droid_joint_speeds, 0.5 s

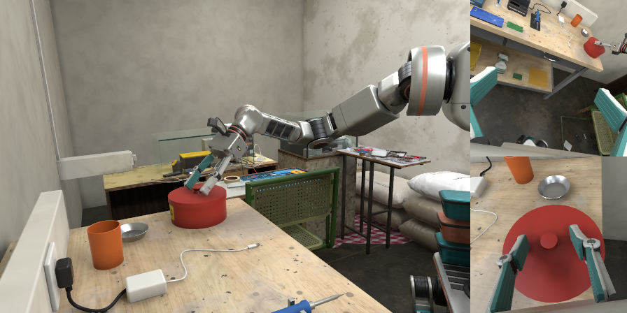R joints -31 53 55 95 -141 67 -18, 423 -854 95, 69 -35 -63, -45 -89 0, 66. L joints 75 41 -48 142 -128 81 33, 404 13 335, 37 -78 -50, -76 -57 32, 144. Torso joints 334. Camera 1215 -407 382, -90 -37 -22, -37 93 -5

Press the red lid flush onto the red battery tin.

[-0.26, 0.01, 0.45, 0.29, 0.01, 0.37, -0.03, 0.54, 0.00, 0.00, 0.00, 0.00, 0.00, 0.00, 0.00, 0.00, 0.000]
